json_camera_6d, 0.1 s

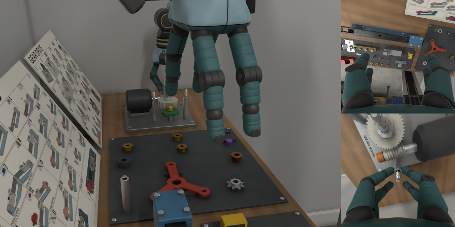R -20 -97 1133, -2 92 40, -100 -5 8, 12, tips 18 -15 131, 19 14 132, -19 18 131, -19 -18 131. L 39 -13 362, 2 92 39, -31 -37 88, 112, tips 19 66 131, 19 -66 131, -19 -66 131, -19 66 131. Base. Camera 1286, -2 -92 -39
{"right": {"position": [-0.020, -0.097, 1.133], "rotation": [-0.093, 0.393, -0.915, -0.996, -0.052, 0.078], "gripper": 0.012, "thumb": [0.018, -0.015, 0.131], "index": [0.019, 0.014, 0.132], "middle": [-0.019, 0.018, 0.131], "ring": [-0.019, -0.018, 0.131]}, "left": {"position": [0.039, -0.013, 0.362], "rotation": [-0.952, 0.136, -0.276, -0.307, -0.367, 0.878], "gripper": 0.112, "thumb": [0.019, 0.066, 0.131], "index": [0.019, -0.066, 0.131], "middle": [-0.019, -0.066, 0.131], "ring": [-0.019, 0.066, 0.131]}, "base": [0.000, 0.000, 0.000]}

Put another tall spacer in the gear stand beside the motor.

{"right": {"position": [-0.020, -0.097, 1.133], "rotation": [-0.093, 0.393, -0.915, -0.996, -0.053, 0.078], "gripper": 0.011, "thumb": [0.018, -0.016, 0.131], "index": [0.019, 0.013, 0.132], "middle": [-0.019, 0.018, 0.131], "ring": [-0.019, -0.018, 0.131]}, "left": {"position": [0.038, -0.013, 0.362], "rotation": [-0.952, 0.137, -0.275, -0.307, -0.367, 0.878], "gripper": 0.112, "thumb": [0.019, 0.066, 0.131], "index": [0.019, -0.066, 0.131], "middle": [-0.019, -0.066, 0.131], "ring": [-0.019, 0.066, 0.131]}, "base": [0.000, 0.000, 0.000]}
